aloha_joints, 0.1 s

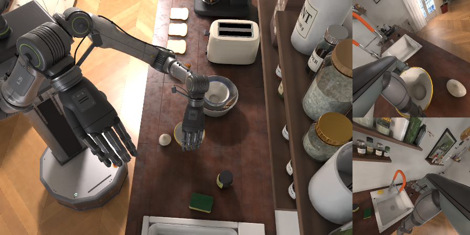R joints 119 8 34 13 -107 33, 755 38 766, 9 12 -99, 99 -10 8, 114, tips 18 -13 147, 25 124 148, 5 125 149, -15 125 145, -33 123 122. L joints 28 42 97 67 -90 -30, 642 385 163, 0 0 -100, -64 77 0, 114, tips 18 19 145, 25 -129 146, 5 -123 148, -15 -121 145, -33 -120 124. Torso joints 893. Camera 1125 -89 1449, -39 33 -86, 66 75 -1
[0.491, 0.732, 1.701, 1.175, -1.570, -0.516, 1.00, 0.018, 0.019, 0.145, 0.025, -0.129, 0.146, 0.005, -0.123, 0.148, -0.015, -0.121, 0.145, -0.033, -0.120, 0.124, 2.084, 0.140, 0.595, 0.220, -1.869, 0.582, 1.00, 0.018, -0.013, 0.147, 0.025, 0.124, 0.148, 0.005, 0.125, 0.149, -0.015, 0.125, 0.145, -0.033, 0.123, 0.122, 0.893]

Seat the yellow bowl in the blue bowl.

[0.434, 0.909, 1.680, 1.349, -1.506, -0.564, 0.98, 0.017, 0.000, 0.149, 0.024, -0.114, 0.151, 0.005, -0.120, 0.149, -0.015, -0.119, 0.145, -0.034, -0.120, 0.124, 2.083, 0.141, 0.597, 0.220, -1.870, 0.582, 1.00, 0.018, -0.013, 0.147, 0.025, 0.124, 0.148, 0.005, 0.125, 0.149, -0.015, 0.125, 0.145, -0.033, 0.123, 0.122, 0.893]
